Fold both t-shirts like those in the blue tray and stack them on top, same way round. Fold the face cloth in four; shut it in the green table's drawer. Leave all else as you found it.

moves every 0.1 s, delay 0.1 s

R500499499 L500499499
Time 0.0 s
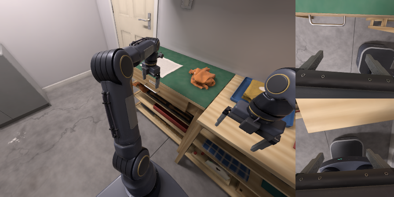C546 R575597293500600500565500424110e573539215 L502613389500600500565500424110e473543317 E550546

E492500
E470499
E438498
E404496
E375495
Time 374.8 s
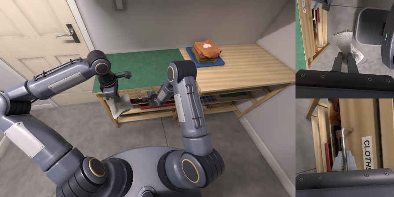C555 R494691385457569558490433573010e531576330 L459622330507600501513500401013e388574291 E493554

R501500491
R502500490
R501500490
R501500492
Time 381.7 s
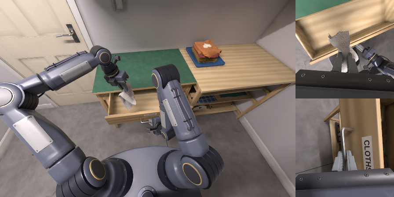C555 R502691331457569558490433573010e515579327 L466626350528596500593473474012e393573296 E493554

R501499494 L506503507498488497500
R501499494 L507503507498487497500
R501499493 L507503506497487498500
R501499493 L507503507497487498500
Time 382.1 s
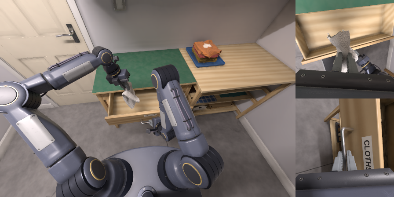C555 R502691330457569558490433573010e515580327 L468628354531595502595469492012e394573297 E493554

R501499493 L507503507498487498500
R501499493 L508504507498488497500
R501499493 L509505506499491495500
R501499493 L511507507500494493500
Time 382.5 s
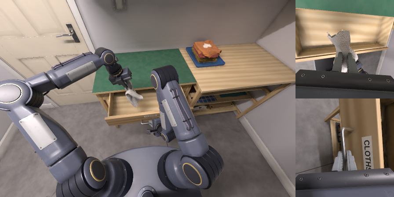C555 R502691329457569558490433573010e514580327 L471629357534594504593466509012e396573299 E493554

L514512508501497492500
R501499494 L518517508501499491500e497522512
R501499494 L520521507501500490500e496526513
L521522506502500491500e498525513
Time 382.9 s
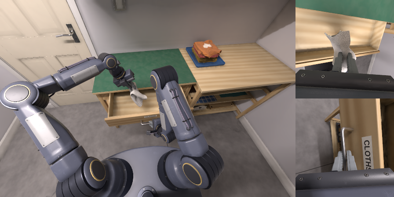C555 R502691328457569558490433573010e514581327 L477635361544589506588455512012e395578302 E493554

L521522506502500492500
L519521505502499493500
L517519505501499493500
L516517504501500494500
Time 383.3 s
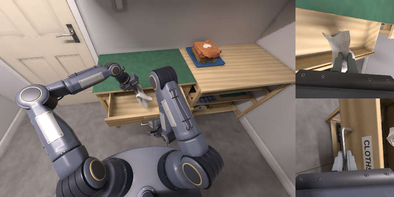C555 R502691327457569558490433573010e514582327 L485645363554584508583446512012e395588307 E493554

L514514504501500495500
L511511503501500496500
L509508502501500496500
L507507501
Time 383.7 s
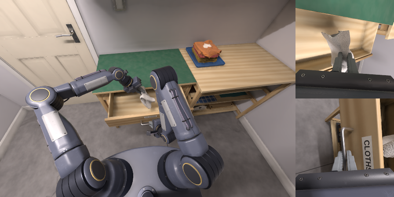C555 R502691327457569558490433573010e514582327 L490650365559580509580441511012e396593310 E493554

L504503500500500498500
hold
hold
hold
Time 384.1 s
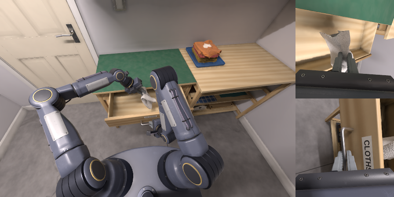C555 R502691327457569558490433573010e514582327 L492652366561579509578438511012e396596311 E493554

hold
hold
L502499499
hold
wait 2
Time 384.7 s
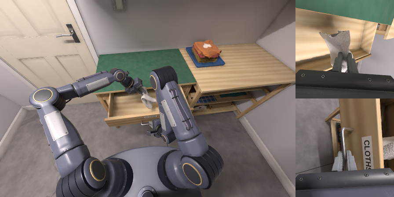C555 R502691327457569558490433573010e514582327 L492652366561579508578438511012e397596311 E493554

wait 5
R500499499 L503500499
R500499501 L505500499501500499500
R500499502 L508501500
R499498504 L510501501500500498500e504509505
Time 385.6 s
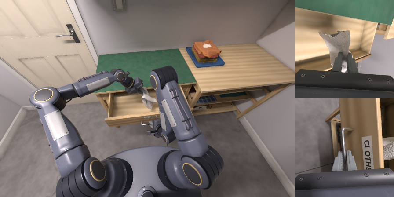C555 R502691328457570558490433574010e514581328 L493652366561578509578438511012e397596311 E493554

L513503502500500498500
L515504502501500497500
R500498503 L517505501501500497500
L516506501501500497500
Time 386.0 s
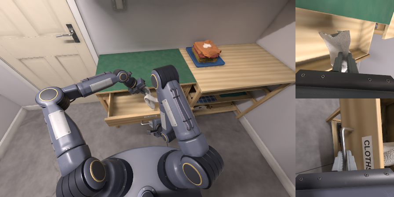C555 R502691328457570557490434574010e515580327 L498654367563577509576436510012e399598314 E493554

L516508501500500497500
L516509502500500497500
L515510502
L513512501501499498500
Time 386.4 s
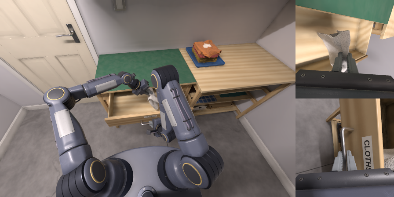C555 R502691328457570557490434574010e515580327 L505657367566574509574433510012e403602317 E493554

L504511499
L495510498
L486507498e489510495
L483506497
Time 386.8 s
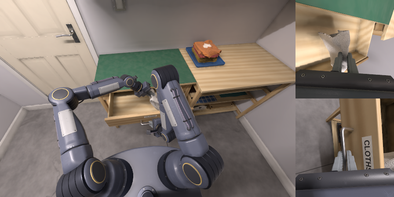C555 R502691328457570557490434574010e515580327 L507662368567573510572432510012e404604318 E493554

L481505496
L482505496500501501500
L483504497
L483504497500500501500
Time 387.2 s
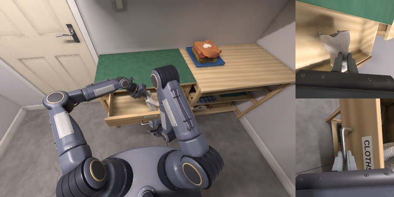C555 R502691328457570557490434574010e515580327 L500664367567573510572432510012e398607314 E493554

L482504497500500501500
L483505497499500502500
L484505497
L485504497500500502500e492503494
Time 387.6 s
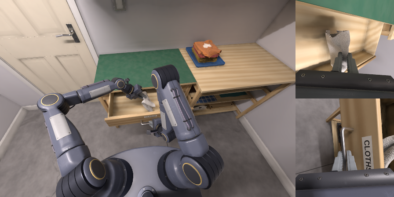C555 R502691328457570557490434574010e515580327 L492666366566575509574434510012e394607311 E493554

L487503497e493504495
L490503498500500501500e495502496
L492503498e496502497
L494502498e496502497
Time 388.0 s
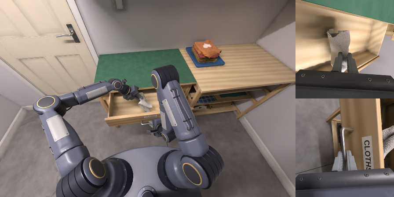C555 R502691328457570557490434574010e515580327 L487668365564576509575435510012e391607309 E493554

Le499500499
hold
hold
hold
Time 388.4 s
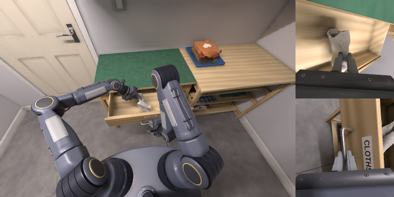C555 R502690328457570557490434574010e515579327 L485668365564576509576435511012e390607308 E493554

hold
hold
L498500499
L496502499500500501500
L493504498
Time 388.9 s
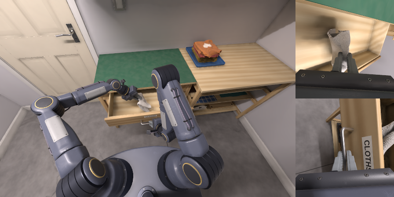C555 R502690328457570557490434574010e515579327 L484668365564576509576435511012e390607308 E493554

L491506498500500501500
L488508498500500501500e493508495
L487510498500500502500
L487511497
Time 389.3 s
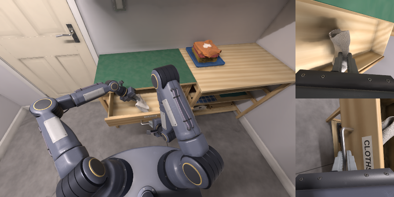C555 R502691328457570557490434574010e515580327 L480672364563577509577437511012e388609307 E493554

L488512497500500502500
L488512497
L489512498500500502500
L489512498500500503500
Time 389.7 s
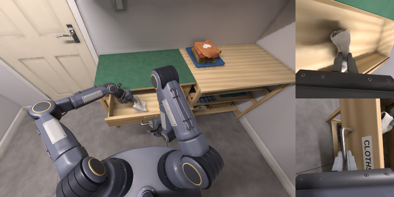C555 R502692328457570557490434574010e515581328 L475678363561579509578438511012e386611305 E493554

L489512498499500503500
L489513498499500503500
L489515498500500503500
L490515498500500503500
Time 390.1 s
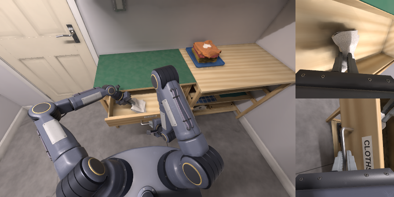C555 R502692328457570557490434574010e515581328 L470683363558581508580442511011e385612304 E493554

L492514498500500503500e499505499
L493513498499500504500e501505501
L494512498500500504500
L496508499500500503500
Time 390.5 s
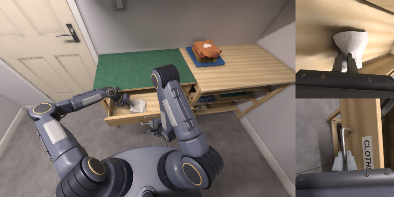C555 R502690328457570557490434574010e515579327 L467688362554584507583445511011e385613303 E493554

L498506499
hold
L500501500500500501500
hold
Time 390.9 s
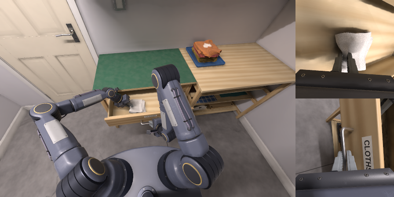C555 R502690328457570557490434574010e515579327 L466690362553585507584447511011e385613304 E493554

hold
L502498499500500500510
L503497499500500500515
L504497500
L504497500500500500523
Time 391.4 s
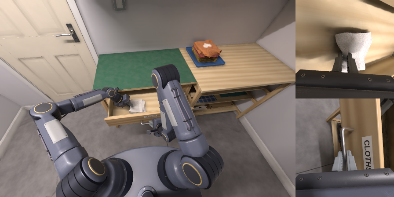C555 R502690328457570557490434574010e515579327 L466690362553585507584447512011e385613304 E493554

L503497500
L503497499
L502497499
L501497499
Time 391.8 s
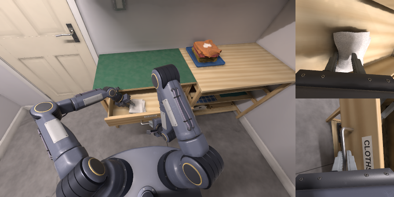C555 R502690328457570557490434574010e515579327 L467689362553585507584447512034e386612305 E493554

L498494499
L495490499500500500504
L492484499
L492479498500500501506
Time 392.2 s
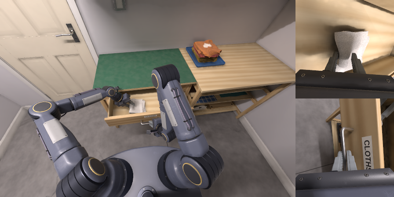C555 R502690328457570557490434574010e515579327 L467687362553585507584447512034e385611304 E493554

L492475498500500502500e495484493
L492475498500500502508e496485494
L491476498500500502500e497484494
L492475498500500503500e498482494
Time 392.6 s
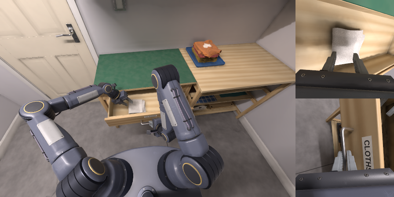C555 R502691328457570557490434574010e515580328 L463678362551586507585448512042e383605301 E493554

L493475498499500503500e500484496
L495475499499500502503e500485496
L496480499500500502500e501487497
L498485499e501490498
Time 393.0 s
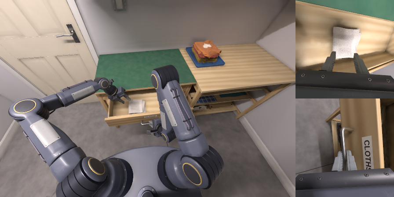C555 R502691328457570557490434574010e515580328 L460669361548588507587452512045e383598299 E493554

L499491499500500501500e501495499
hold
hold
hold
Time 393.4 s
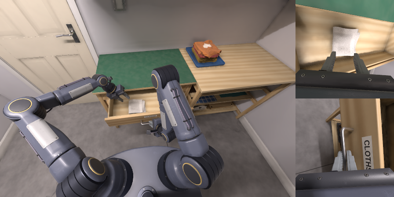C555 R502691328457570557490434574010e515580327 L459664361547588507587453512045e383595298 E493554

R499498505 L500496499500500501503
R499498507 L498491498500500501508
R499498510 L497486498500500501500
R498498512 L495482498500500502515
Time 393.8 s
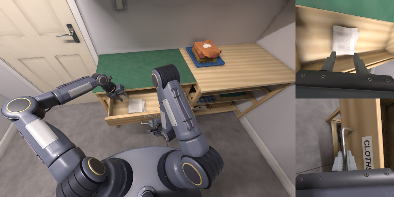C555 R502691329457570557490434574010e515579327 L458662361546589507588454512046e383594298 E493554

R498498516 L494478497
R498498518 L493475495499500503507
R497498520 L492475493499500503500e500486493
R497498522 L493476493499500503508
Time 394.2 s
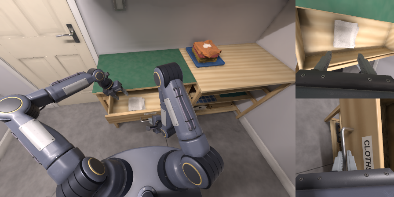C555 R501691335457570557490434574010e517577327 L455653360543590506589457513067e383588295 E493554

R497498523 L492478492500500503500
R497498523 L492479492500500504508
R497498523e508495499 L492479490499501504500
R497498524e507496500 L492480488499501504509
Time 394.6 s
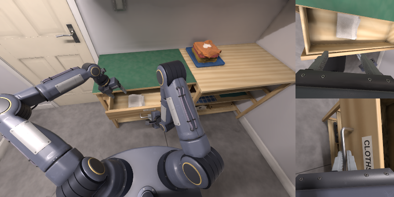C555 R500691343457570557490434574010e520574326 L452645357538592506591461513083e383581291 E493554

R497498524e506496500 L491480485499500505500
R497498523e505497500 L492481483499500505508
R497498523e505498500 L492482481499500505500
R497498523e505499501 L491482480499500504507
